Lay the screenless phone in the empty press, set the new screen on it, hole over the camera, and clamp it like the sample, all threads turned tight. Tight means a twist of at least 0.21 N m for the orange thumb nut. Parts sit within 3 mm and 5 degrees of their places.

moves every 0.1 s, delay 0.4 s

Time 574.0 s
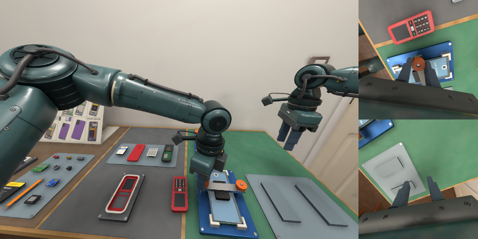C525 R589561332500600500529500596041e617510262 L518581311500600501555499584029e447505303

L500500500500556500500e496513507
L500500500500555500500
L500500500500555500500
L500500500499555500500e498512505
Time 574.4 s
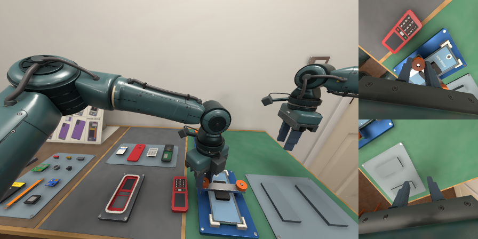C525 R589561332500600500529500596041e617510262 L518581311500600501589499546029e446509305

L500500500500556500500
L500500500500556500500
L500500500500556500500e500511504
L501500500500555501500
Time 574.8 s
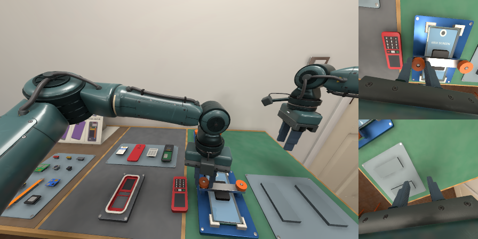C525 R589562332500600500529500596041e617510262 L518581311501600501595500468029e444515308

L501500500500555501500
L501500500500556500500e500509503
L501500500500556500500
L501500500500556500500
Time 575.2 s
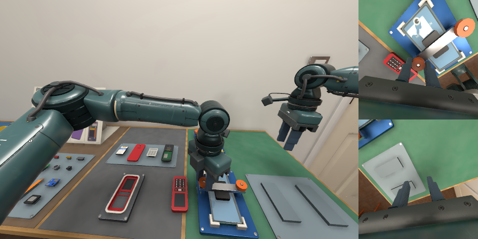C525 R589561332500600500529500596041e617510262 L518581311501600501542500409029e443520309

L501500500500555500500e499508502
L501500500500555499500
L501500500500556500500
L501500500500556500500e500508502
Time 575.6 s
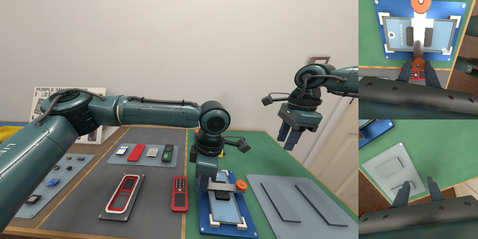C525 R589561332500600500529500596041e617510262 L518581311500600500464500407029e444524311

L501500500500555500500
L501500500500555500500
L501501500500556500500e500505501
L501501500500556500500
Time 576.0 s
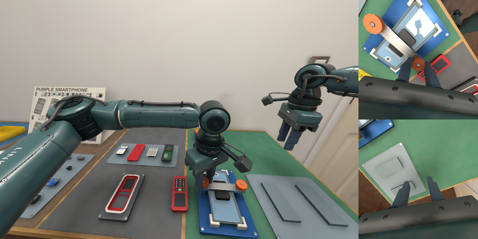C525 R589561332500600500529500596041e617510262 L518581311500600501408500461029e444528312

L501501500500555500500
L501501500500555500500
L501501500500544500500e501504501
L501501500500523500500
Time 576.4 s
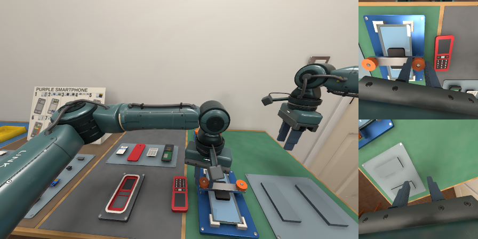C525 R589561332500600500529500596041e617510262 L518581311500600501408500540029e444531313

hold
hold
hold
L501501500500499500511
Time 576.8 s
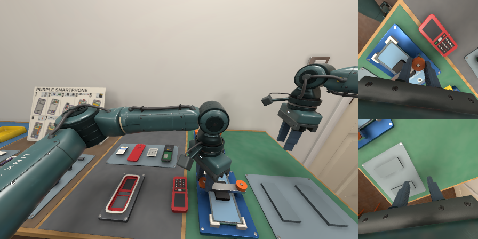C525 R589562332500600500529500596041e617511262 L518582311500600501454500589029e444534313

hold
hold
hold
L499500500500488500500
L499500500500468500500
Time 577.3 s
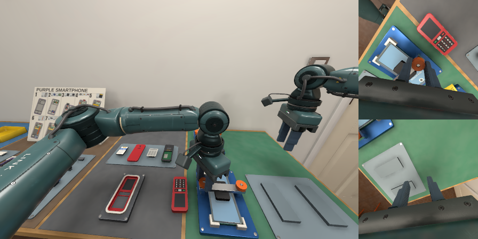C525 R589562332500600500529500596041e617511262 L518582311500600500456500590029e444534313

L500499500500453500500
L500499500500447500500e500490498
L500500500500447500500
L500500500500446500500
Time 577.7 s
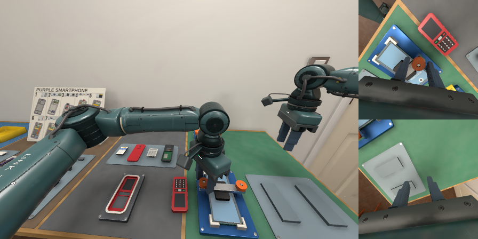C525 R589562332500600500529500596041e617511262 L518582311501600501450500587040e444534313

L500500500500446500500
L500500500500447500500e500491498
L500500500500447500500
L500499500500446500500
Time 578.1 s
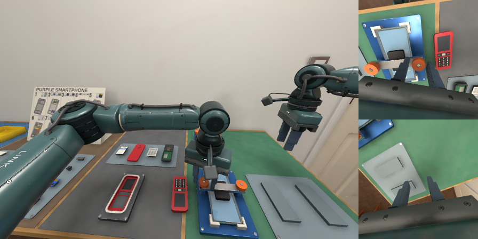C525 R589561332500600500529500596041e617510262 L518582311500600501405500532040e444531313

L500500500500446499500
L500500500500447499500e499491498
L500500500500447500500
L500500500500447500500
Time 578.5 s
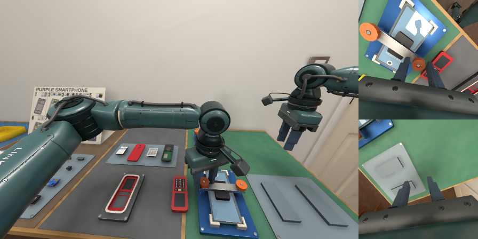C525 R589561332500600500529500596041e617510262 L518581311500600501410500456040e444528312

L500500500500446500500e500490497
L500500500500446500500
L500500499500447500500
L500500500500447499500e500489496
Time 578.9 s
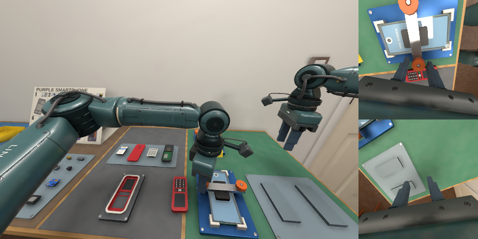C525 R589562332500600500529500596041e617510262 L518582311500600501466501406040e444525311

L500500500500447499500
L500499500500447500500
L500500500499447500500e502488495
L500500500500446500500
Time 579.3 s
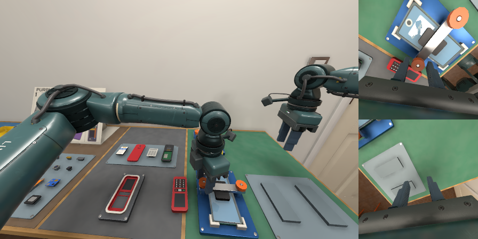C525 R589562332500600500529500596041e617511262 L518582311500600501542501409040e444521310

L500500500500447500500
L500500500500447499500
L500500500500447499500e502486493
L499500500500447500500
